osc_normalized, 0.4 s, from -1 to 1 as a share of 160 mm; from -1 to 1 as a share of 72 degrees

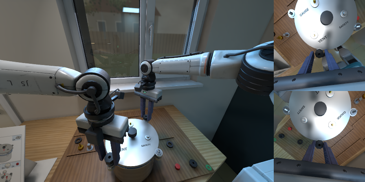R 548 -89 190, 0 1 -100, 72 70 1, 31. L 355 67 189, 0 0 -100, -34 -94 0, 42. Base. Camera 161 -8 514, 91 -7 -41, -8 -100 0

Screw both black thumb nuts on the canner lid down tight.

[-0.004, -0.007, -0.002, -0.001, 0.000, -0.624, 1.00, 0.004, 0.001, 0.000, 0.001, 0.000, 0.581, 0.65, 0.000, 0.000, 0.000]
